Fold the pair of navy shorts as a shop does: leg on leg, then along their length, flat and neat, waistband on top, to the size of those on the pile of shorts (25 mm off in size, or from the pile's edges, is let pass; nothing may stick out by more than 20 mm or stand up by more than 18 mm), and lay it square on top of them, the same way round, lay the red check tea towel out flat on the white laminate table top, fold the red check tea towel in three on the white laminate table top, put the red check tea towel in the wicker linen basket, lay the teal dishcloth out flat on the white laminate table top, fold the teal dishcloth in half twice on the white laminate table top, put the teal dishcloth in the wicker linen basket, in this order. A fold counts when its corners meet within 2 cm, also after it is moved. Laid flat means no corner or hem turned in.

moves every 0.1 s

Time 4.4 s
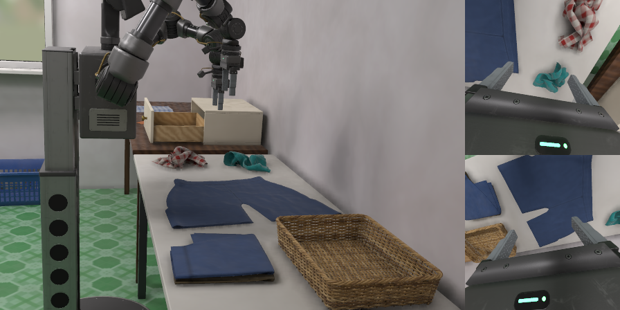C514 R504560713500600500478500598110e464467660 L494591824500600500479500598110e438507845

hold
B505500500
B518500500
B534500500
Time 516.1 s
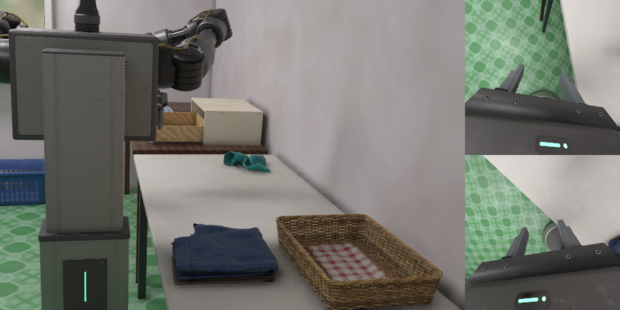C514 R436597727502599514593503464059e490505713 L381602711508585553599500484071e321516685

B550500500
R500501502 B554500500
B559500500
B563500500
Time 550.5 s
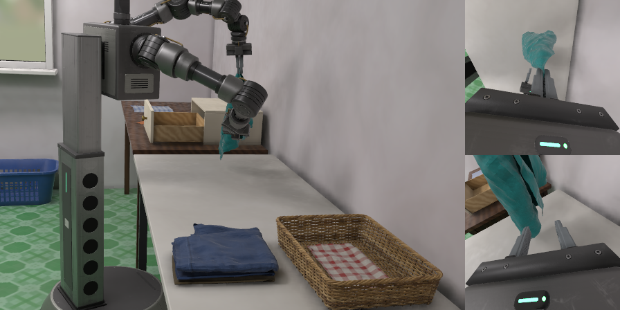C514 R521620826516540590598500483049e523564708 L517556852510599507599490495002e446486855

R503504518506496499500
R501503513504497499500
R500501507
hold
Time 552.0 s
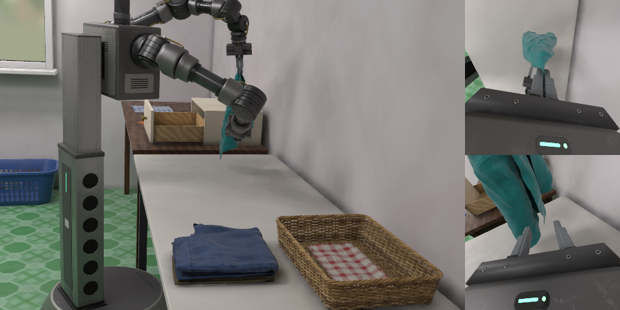C514 R522622834512534593599500487043e523568714 L517556851510599507599490495002e446486855

R502502513500500500496
R502503515
R502504516500500500497
R502505516e501503518
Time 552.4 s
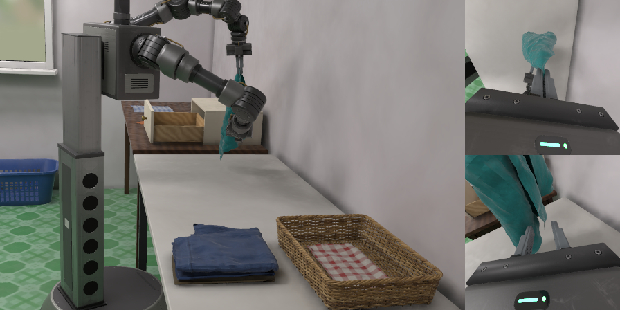C514 R523623840512534593599500487036e523570720 L517556852510599507599490495002e446486855

R502505516500500500497
R502505515
R501505514
R500503511
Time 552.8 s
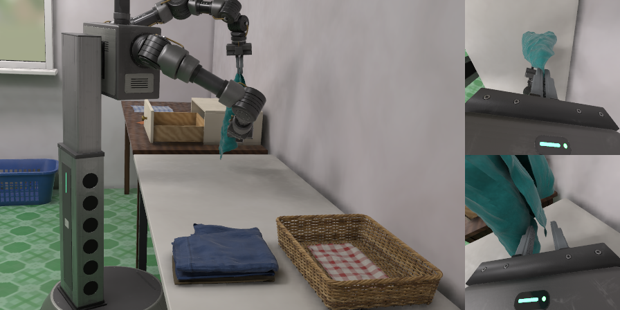C514 R524626846512534593599500487033e524571727 L517556852510599507599490495002e446485855

R501503507
R500502504
hold
hold
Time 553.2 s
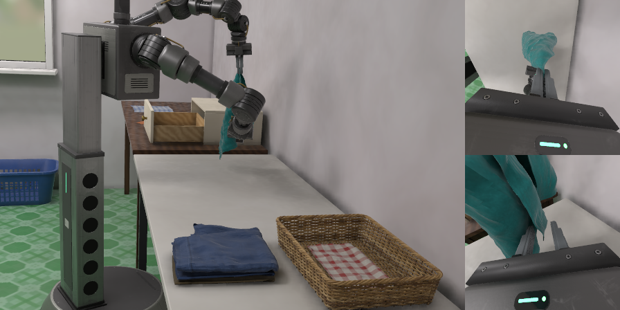C514 R524627849512534593599500487033e523572729 L517556852510599507599490495002e446485855

hold
hold
hold
hold
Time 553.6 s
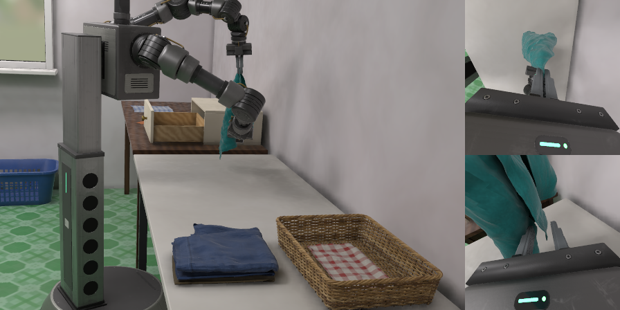C514 R524627848512534593599500487033e523572729 L517556852510599507599490495002e446485855

hold
hold
hold
R500501503
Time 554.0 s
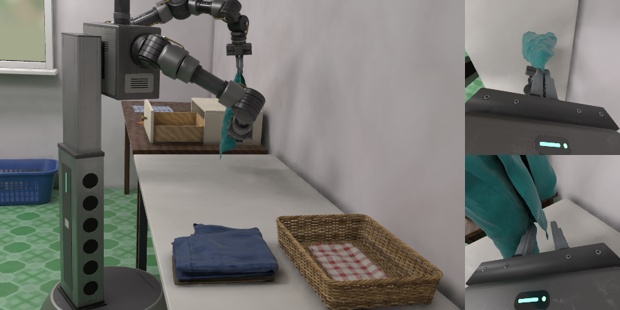C514 R524627848512534593599500487033e523572729 L517556852510599507599490495002e446485855

R501503506500500500495
R500504506
R500504505
hold
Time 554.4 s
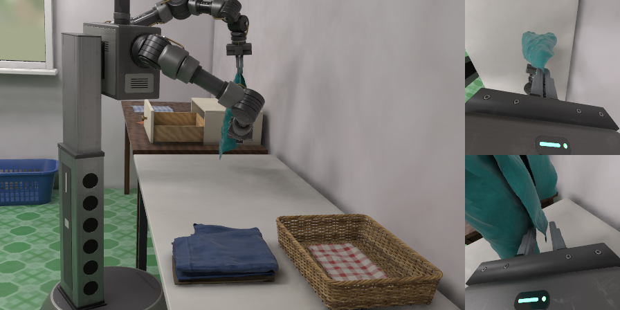C514 R524628851512534593599500487028e523573731 L517556852510599507599490495002e446485855

hold
R500500500500500500495
hold
R500500500500500500495
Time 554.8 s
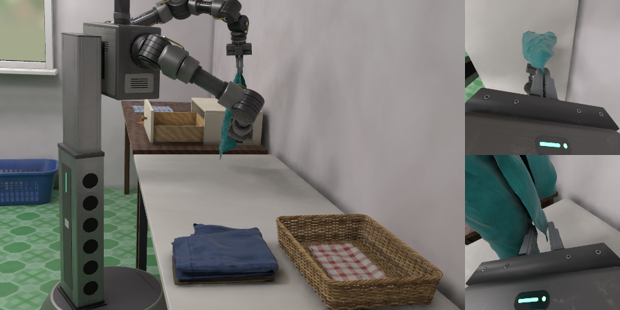C514 R524628851512534593599500487023e523573732 L517556852510599507599490495002e446485855

hold
R500500500500500500495
hold
R499500500500500500496
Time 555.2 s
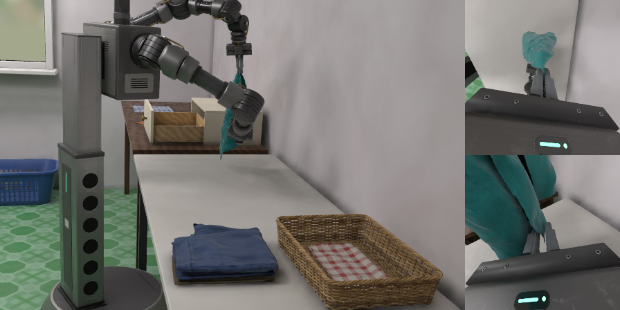C514 R524628851512534593599500487013e523573732 L517556852510599507599490495002e446485855

hold
hold
R500499500500500500497
hold
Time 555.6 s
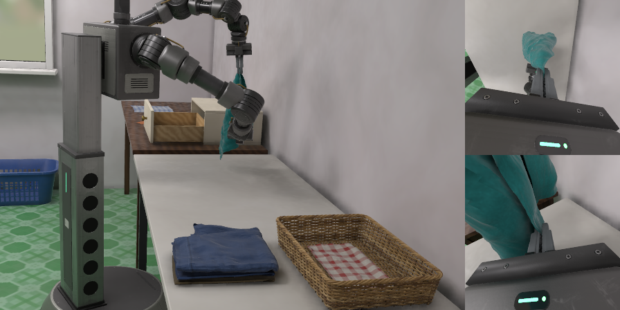C514 R524628851512534593599500487002e523573731 L517556852510599507599490495002e446485855

R500500500500500500497
R500500500
hold
R500500500500500500504
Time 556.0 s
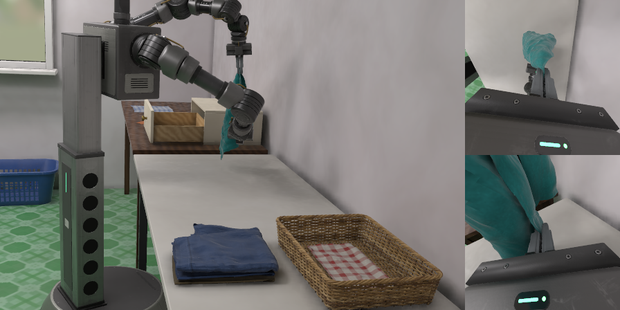C514 R524628851512534593599500487002e523573731 L517556852510599507599490495002e446485855

hold
hold
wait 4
B500500497
B500500487
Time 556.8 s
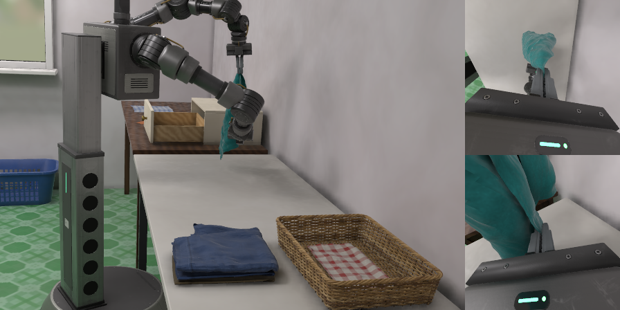C514 R524628851512534593599500487002e523574731 L517556851510599507599490495002e446485855

L500500500 B500500471
R501499498 L501500498 B500500454
R501499496 B500500442
L501500496 B500500434
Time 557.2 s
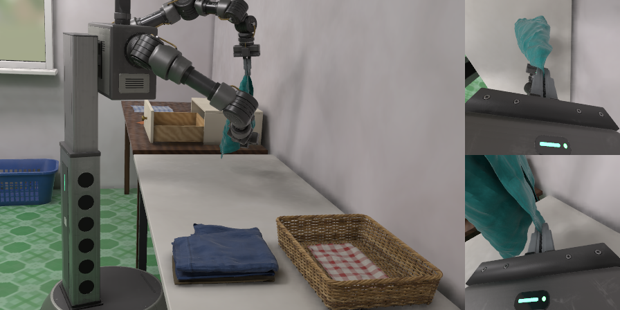C514 R534628829526534590596500473002e516573715 L527556831511599505598490480002e456486847

B500500431
R499500500500501500500 L499499500500501499500 B500500434
B500500442
B500500452
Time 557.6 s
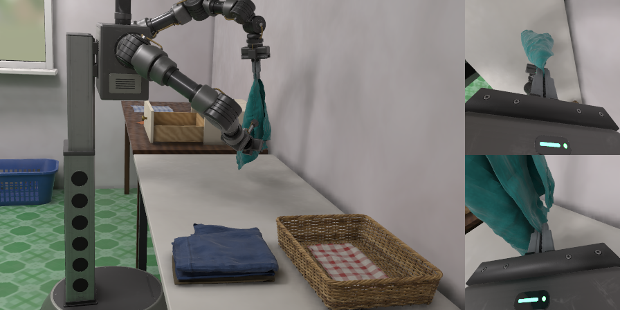C514 R541628800543534584589500454002e501574690 L534556804513599503592489462002e468485833

R500499502 B500500468
L500500502 B500500485
R500499503 L499500503
hold
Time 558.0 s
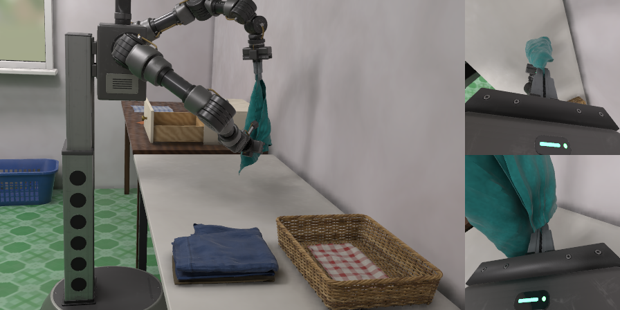C514 R542628794546534582587500451002e496574684 L535556797513599503590489458002e471485828

hold
L500499500
hold
hold
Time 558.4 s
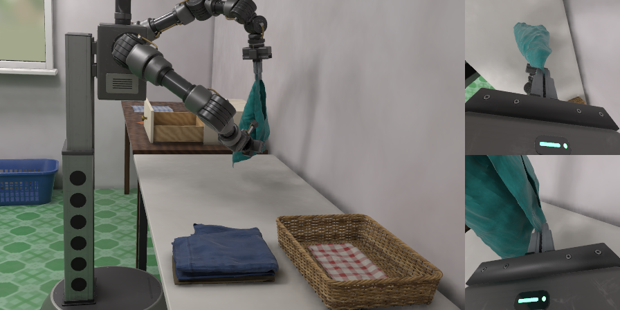C514 R542628795546534582587500451002e496574684 L535556798513599502590489458002e471485829

hold
hold
hold
hold
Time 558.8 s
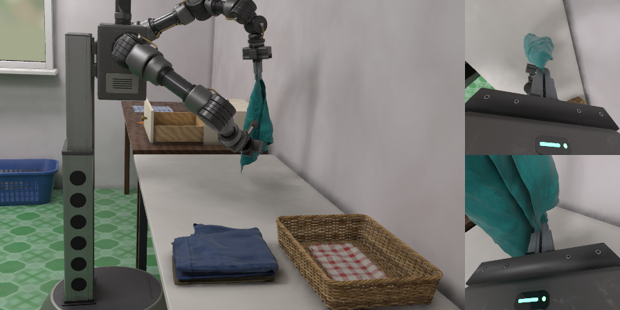C514 R542628795546534582587500451002e496574684 L535556799513599502590489458002e471485829

hold
hold
hold
hold
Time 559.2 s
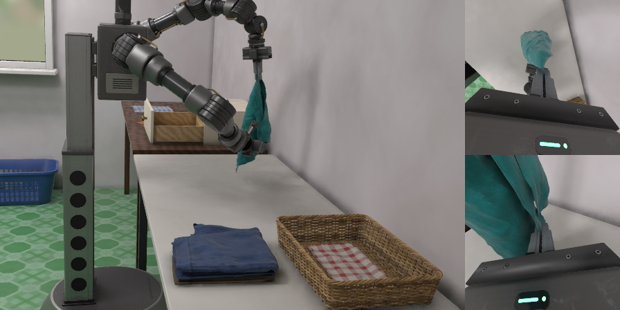C514 R542628795546534582587500451002e496574684 L535556798513599502590489458002e471485829

hold
R500499495498499500500 L499501502498499500500
R501498490497498500500 L499502504496498500500
R502497487496497500500 L498503506494497500500
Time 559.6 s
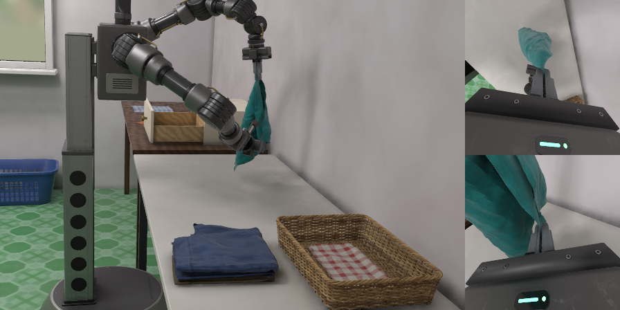C514 R542628792545537582588499453002e496572683 L535557799513599499591488460002e471485832

R501497486495496501500 L498503507493497500500
R502496484494496501500 L498503508492496500500
R502495483493495501500 L498503508492495500500
R503493482493495500500 L498504509491495500500
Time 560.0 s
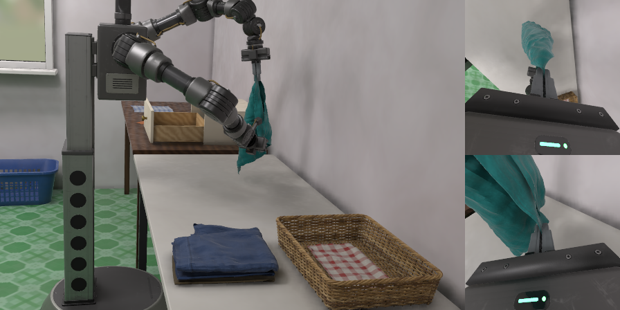C514 R543626785539545581591496459002e497565678 L534558803513598488593484468002e473486845

R503492482493494500500 L498505510490495500500
R502492482492494501500 L497505511490495500500
R502490484491494501500 L497505511489495500500
R502488484491493501500 L498505512489494500500
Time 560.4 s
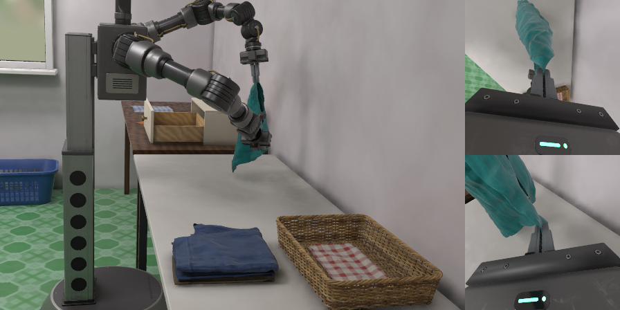C514 R544622778532554578594492467002e498555673 L533560807514596475595480478002e474490861

R502486484491492501500 L498506513489494500500
R503484484492492501500 L497506513488494500500
R504482485492492501500 L497506513487494501500
R505480486491492501500 L497506515487493501500
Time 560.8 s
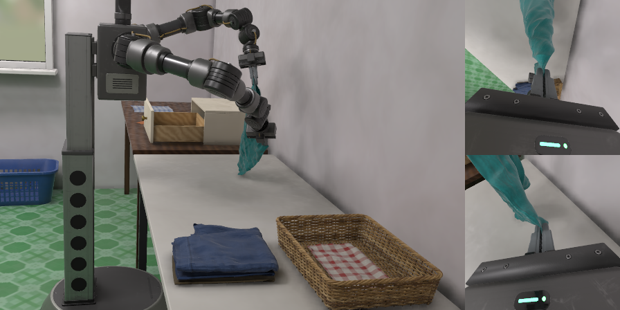C514 R545616772523562575597490478002e499545671 L532563812516591462597478489002e472498878

R504479486491492501500 L497506515488493501500
R503478487491491502500e506469505 L497506515488493501500
R503477489491491502500 L497505514487494501500
R503476491491492501500 L498506514487494501500
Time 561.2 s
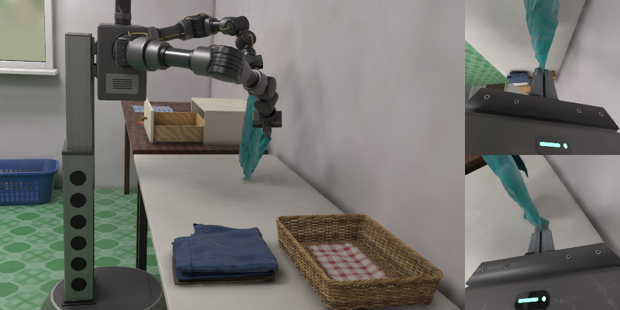C514 R546605765512573567599491493002e501532672 L531565819520581446598479504002e468508893

R502476493491492501500 L499507514488494501500
R501476495491493500500 L499506512488494501500
R501476496490494499500 L499506511488494501500
R500477497490495498500 L499507509488495501500
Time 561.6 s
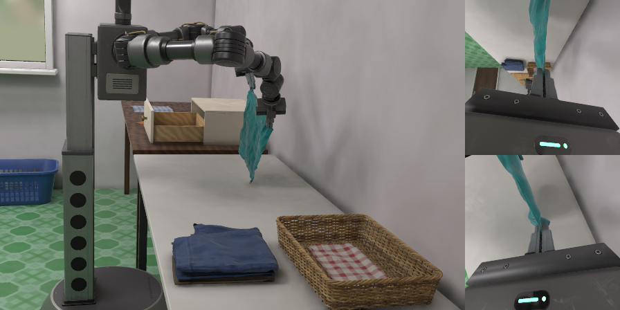C514 R547595763506582557599490504002e503521677 L531568824524571434597483516002e462518904

R500477497491496498500 L500507509489495501500
R500477497491497498500 L500508508489495501500
R501478497492497498500 L500507507490496501500e489518514
R501478498492497498500 L501508506491496501500e490517511
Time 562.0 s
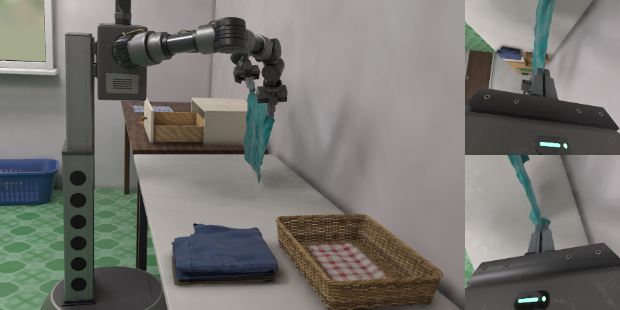C514 R547586762506588547599488510002e503511681 L531571827527561426596488525002e458527911

R500479498493497498500e499476514 L501507506491496500500e490517510
R500481498493497499500e499477513 L501506505492496500500
R501481499494497499500 L501504505493497500500
R500486499495498499500 L500507504493497501500
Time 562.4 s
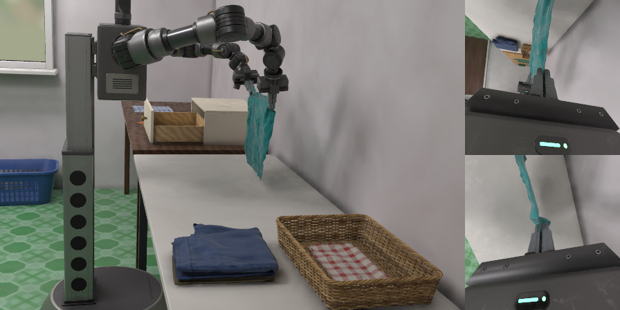C514 R547578761506592539598487515002e503502687 L532574829531552420595492531002e454534914

R500487499496498499500 L501504503495497500500
R500493498 L501503502497499500500
R500497499 L500501501499500500500
L500500500
